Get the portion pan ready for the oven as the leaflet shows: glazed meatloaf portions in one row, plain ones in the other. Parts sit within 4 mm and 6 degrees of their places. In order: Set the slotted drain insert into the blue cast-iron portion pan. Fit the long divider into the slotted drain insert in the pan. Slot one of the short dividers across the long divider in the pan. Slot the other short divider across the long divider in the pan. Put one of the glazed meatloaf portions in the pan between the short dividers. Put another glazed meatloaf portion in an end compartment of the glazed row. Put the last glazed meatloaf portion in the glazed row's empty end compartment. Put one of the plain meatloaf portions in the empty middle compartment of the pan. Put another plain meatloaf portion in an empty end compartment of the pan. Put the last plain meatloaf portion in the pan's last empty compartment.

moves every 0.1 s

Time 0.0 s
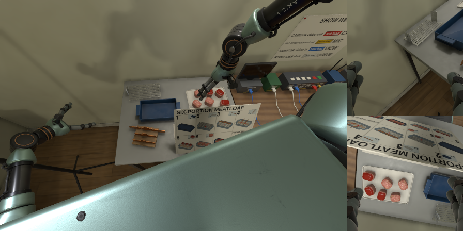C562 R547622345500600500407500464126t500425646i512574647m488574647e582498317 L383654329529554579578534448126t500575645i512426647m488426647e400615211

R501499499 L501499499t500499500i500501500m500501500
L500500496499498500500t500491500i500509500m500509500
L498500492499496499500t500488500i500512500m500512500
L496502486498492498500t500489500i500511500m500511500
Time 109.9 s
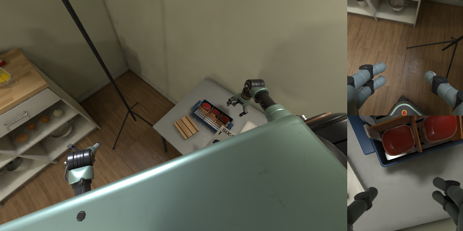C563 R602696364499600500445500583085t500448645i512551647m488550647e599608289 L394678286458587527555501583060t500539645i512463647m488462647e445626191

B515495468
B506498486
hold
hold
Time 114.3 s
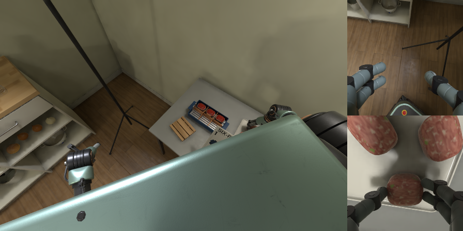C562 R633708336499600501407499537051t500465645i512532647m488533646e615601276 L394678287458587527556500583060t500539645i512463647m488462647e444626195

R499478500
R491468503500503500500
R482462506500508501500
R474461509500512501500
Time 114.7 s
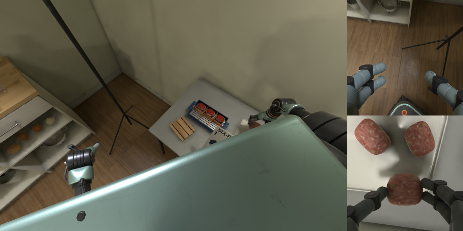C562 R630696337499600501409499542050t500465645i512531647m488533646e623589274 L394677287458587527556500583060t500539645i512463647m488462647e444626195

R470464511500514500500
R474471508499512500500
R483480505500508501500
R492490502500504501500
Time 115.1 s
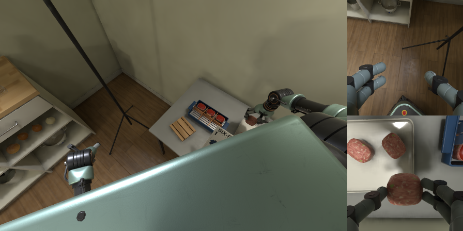C562 R619684341500600501418499557050t500465645i512531647m488533646e629577278 L394678287458587527556500583060t500539645i512463647m488462647e444626195

R497496499
R499498498
hold
B500501501
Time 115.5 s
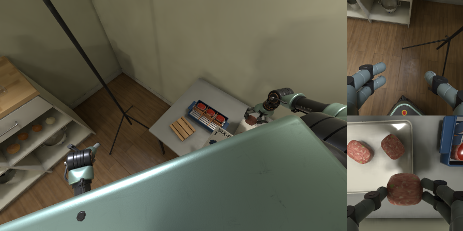C562 R619684341499600501418499558050t500465645i512531647m488533646e629577278 L394678287458587527556500583060t500539645i512463647m488462647e444626195

B498506510
B494514527
B490523544
B488530555
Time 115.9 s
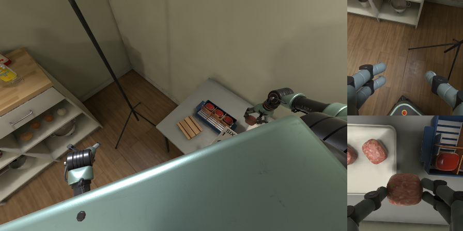C563 R617684340499600500418499558050t500465645i512531647m488533646e630576275 L393677286458587527555501583060t500539645i512463647m488462647e442626196

B487533561
B488530556
B489525547
B493516530
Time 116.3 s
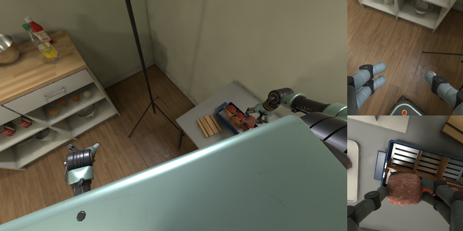C562 R620683341500600501418499558050t500465645i512531647m488533646e633577278 L395678287459587528556500583060t500539645i512463647m488462647e447626197

B498506513
hold
hold
hold
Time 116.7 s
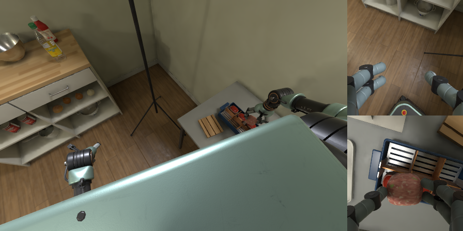C562 R618684341499600500418499558050t500465645i512531647m488533646e627577278 L394677286458587527556500583060t500539645i512463647m488462647e443626195

hold
hold
hold
hold
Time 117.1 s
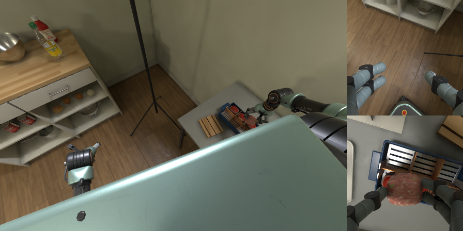C562 R619683341499600501418499558050t500465645i512531647m488533646e629576279 L394678287459587528556500583060t500539645i512463647m488462647e444626196

hold
hold
R494501501500503500500
R487504503500506500500
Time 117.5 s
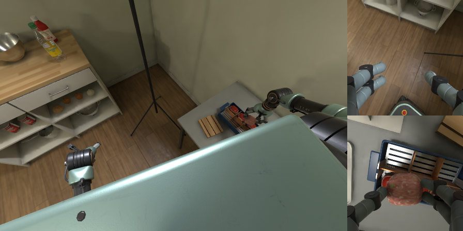C562 R617685341499600500420499560050t500465645i512531647m488533646e628578278 L394678287458587527555500583060t500539645i512463647m488462647e444626195

R479507506501509500500
R474509509501512500500
R473510510500513500500
R475512510500512500500
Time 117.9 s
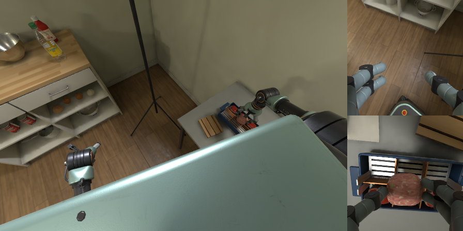C562 R607689346499600501432499573050t500465645i512531647m488533646e621592276 L394678287458587527556500583060t500539645i512463647m488462647e444626196

R485513506500508500500
R494512501
R498507498
hold
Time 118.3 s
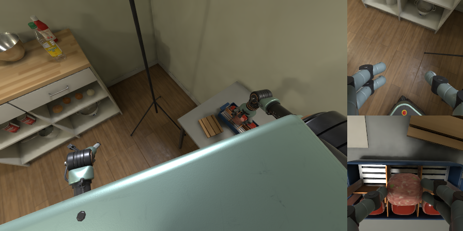C562 R604694347499600500435499576050t500465645i512531647m488533646e615601276 L394678287458587527556500583060t500539645i512463647m488462647e444626195

R501499499
hold
hold
R499505499501501499500
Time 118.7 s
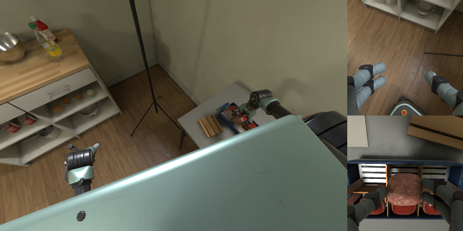C562 R604694347499600501435499576050t500465645i512531647m488533646e615601276 L394678287458587527556500583060t500539645i512463647m488462647e444626195

R499512499
R499516498500501500500
R500517499
R500515499
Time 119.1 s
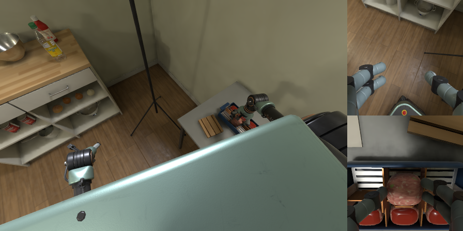C562 R604702347499600501436499577050t500465645i512531647m488533646e610606276 L394678287458587527556500583060t500539645i512463647m488462647e444626195

R499512499
R500505499
R500501499
hold
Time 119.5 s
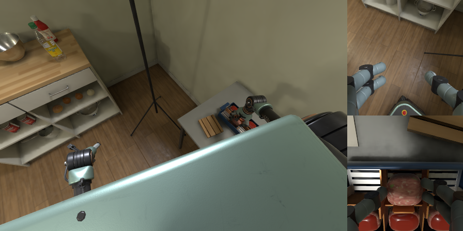C562 R604705347500600501436499577050t500465645i512531647m488533646e607608277 L394678287458587527556500583060t500539645i512463647m488462647e444626196

hold
R499498499t500503500m500497500
R499496499t500501500i500499500m500499500
R500491499t500499500i500501500m500501500
R500485498t500498500i500502500m500502500
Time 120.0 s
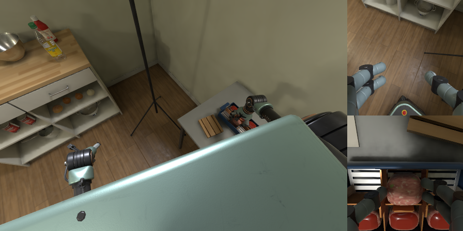C562 R604704347499600501436499577051t500464645i512532647m488533647e608607276 L394678287458587527556500583060t500539645i512463647m488462647e444626195

R499483498i500502500m500502500
R500485499i500504500m500502500
R500491499
hold
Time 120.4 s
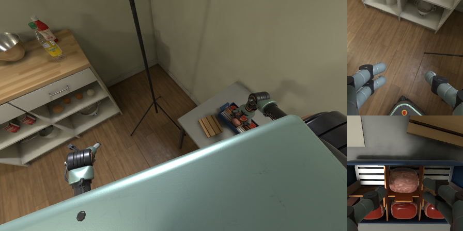C562 R604698347500600501436499577056t500462645i512535647m488535647e612603276 L394678287458587527556500583060t500539645i512463647m488462647e444626196

Rm500501500
hold
R500498499t500496500i500505500m500505500
R504492497500501500500t500488500i500513500m500513500
R511487494500502500500t500486500i500514500m500514500
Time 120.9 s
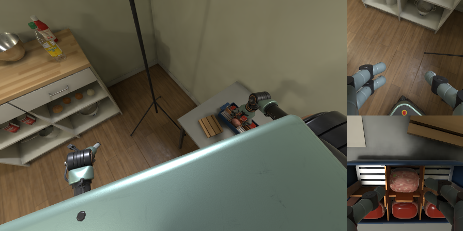C562 R605697347499600501437499578065t500458645i512540647m488540647e614602275 L394678287458587527556500583060t500539645i512463647m488462647e444626195

R525491488499505501500m500511500
R537498481499508502500t500495500
R544502476499509502500
R545503474499509501500i500501500
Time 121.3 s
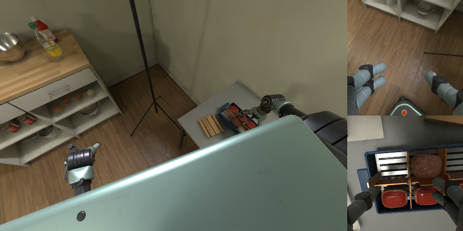C562 R617695341498600500444499583085t500448645i512550647m488551647e622592274 L394678287458587527556500583060t500539645i512463647m488462647e444626195

R543504472499510501500
R541504471499510501500
R541503468499511501500
R539501467499511500500
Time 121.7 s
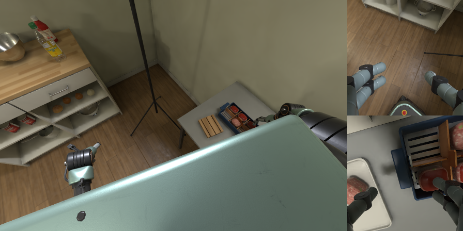C562 R639697327496600498459500591085t500448645i512551647m488551647e626585272 L394678287458587527556500583060t500539645i512463647m488462647e444626195

R537500465500510500500
R537499463500510500500
R535498460500511499500
R531496460500511499500
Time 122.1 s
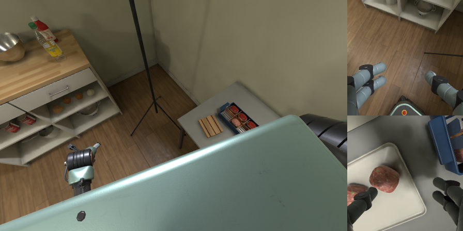C562 R655698312496600499474500597086t500448645i512551647m488551647e629579268 L394678287458587528556500583060t500539645i512463647m488462647e444626195

R529494457501510499500
R525493457501510498500
R521494457501510497500
R516497462501508498500
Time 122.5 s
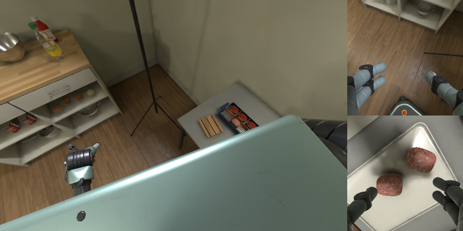C562 R667695293499600501490499599086t500448645i512551647m488551647e632572264 L394678287458587528556500583060t500539645i512463647m488462647e444626196

R508505477501505499500
R502512491
R499509498
hold
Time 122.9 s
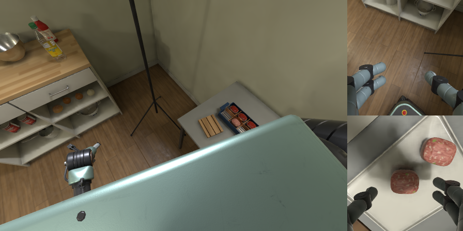C562 R670699288499600502494498600086t500448645i512551647m488551647e631576260 L394677287458587528556500583060t500539645i512463647m488462647e444626196

R499499500
hold
R500501500500500499500t500505500i500496500m500496500
R501509499500502499500t500513500i500488500m500488500
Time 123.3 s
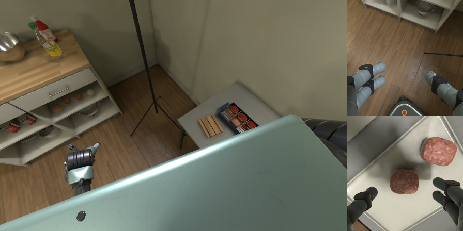C562 R670699288500600502494498600084t500449645i512550647m488550647e631577260 L394678287458587528556500583060t500539645i512463647m488462647e444626196

R502518499500503499500t500512500
R501521500i500488500m500488500
R499519500499501500500t500504500i500488500m500488500
R498511499t500506500i500495500m500495500
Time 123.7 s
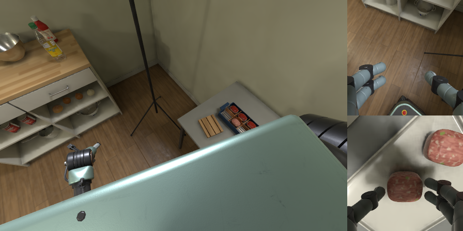C562 R670708288500600501497499600058t500461645i512536647m488536647e624590260 L394677287458587528556500583060t500539645i512463647m488462647e444626196

Rt500504500i500495500m500495500
Rt500505500i500497500m500500499
Rt500502500m500497500
Rt500504499i500496499m500496499
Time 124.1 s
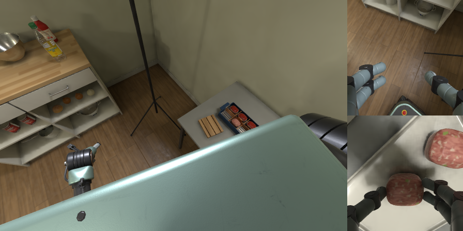C562 R670709287500600501497499600053t500464646i512533647m488534647e624591261 L394678287458587528556500583060t500539645i512463647m488462647e444626196

hold
Rt500504499i500495499m500495499
hold
Ri500497500m500496500
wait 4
R499498500
hold
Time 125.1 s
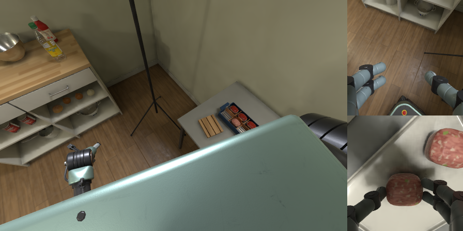C562 R670709287500600501497499600051t500464645i512532647m488533647e624591260 L394678287458587528556500583060t500539645i512463647m488462647e444626196

hold
hold
R500488500
R499478502
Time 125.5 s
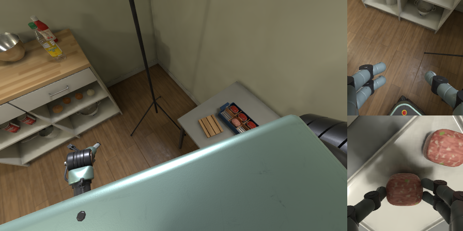C562 R670706288501600501497499600051t500464645i512532647m488533647e625589260 L394678287458587527556500583060t500539645i512463647m488462647e444626195

R495474513500497500500
R490475527500494501500
R485479540499491501500
R480482547498489501500
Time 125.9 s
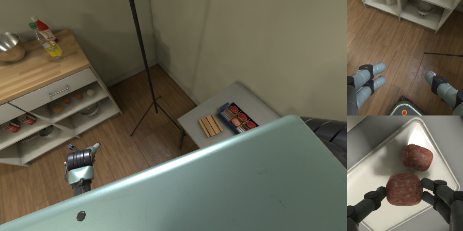C562 R666696301500600500487500599051t500464645i512532647m488533647e631576265 L394677287458587528556500583060t500539645i512463647m488462647e444626196

R475485548498488501500
R472487546499487500500
R467489543500486500500
R463490538500486501500
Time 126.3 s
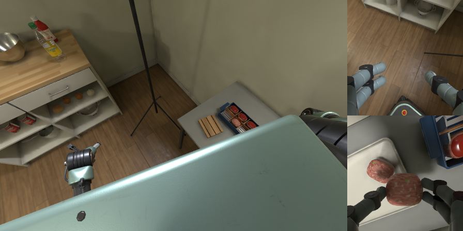C562 R654692318500600498469502595051t500464645i512532647m488533647e631573273 L394678287458587527555500583060t500539645i512463647m488462647e444626195

R459490533500486501500
R455491528501486500500
R449493521502485500500
R448496513502486500500
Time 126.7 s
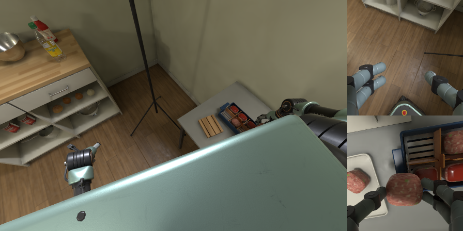C562 R632689331500600499447501585051t500464645i512532647m488533647e630573276 L394678287458587527556500583060t500539645i512463647m488462647e444626195

R448499506502487500500
R454503499502489501500
R470509496502493501500
R485513496501496500500
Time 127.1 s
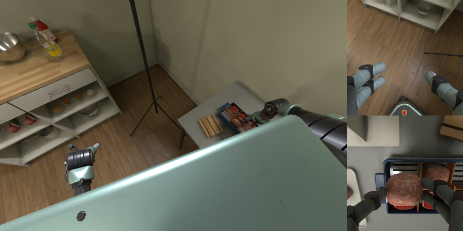C562 R616692332499600501436498577051t500464645i512532647m488533647e629580273 L394678287458587527556500583060t500539645i512463647m488462647e444626195

R495509498
R498502499
R499499499
hold
